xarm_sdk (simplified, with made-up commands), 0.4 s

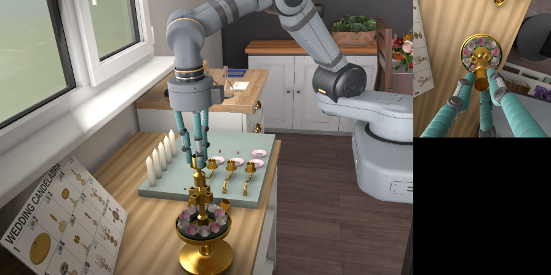R 524 181 313, -1 0 -100, -50 -87 0, 27. Camera 263 933 746, 27 -86 -43, -96 -27 -7
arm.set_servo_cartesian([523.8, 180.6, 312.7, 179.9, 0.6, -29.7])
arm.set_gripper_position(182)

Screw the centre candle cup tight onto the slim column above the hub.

arm.set_servo_cartesian([523.7, 180.6, 308.8, 179.9, 0.6, -29.7])
arm.set_gripper_position(95)
